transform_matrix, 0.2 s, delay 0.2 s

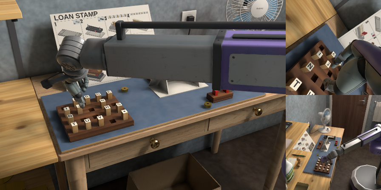R 622 495 101, 2 -24 -97, 99 14 -1, 11, tips 15 26 122, 15 68 123, 7 36 87, -8 31 78, -19 32 71. Base. Camera -160 612 566, 80 -33 -50, -38 -93 1
matrix: -0.142 0.990 0.024 0.622 0.961 0.143 -0.236 0.495 -0.237 -0.011 -0.972 0.101; gripper: 0.011; thumb: 0.015 0.026 0.122; index: 0.015 0.068 0.123; middle: 0.007 0.036 0.087; ring: -0.008 0.031 0.078; little: -0.019 0.032 0.071
base: 0.000 0.000 0.000

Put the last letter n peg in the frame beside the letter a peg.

matrix: -0.048 0.999 0.013 0.615 0.969 0.049 -0.244 0.531 -0.244 0.001 -0.970 0.081; ring: -0.008 0.031 0.077; little: -0.018 0.033 0.070
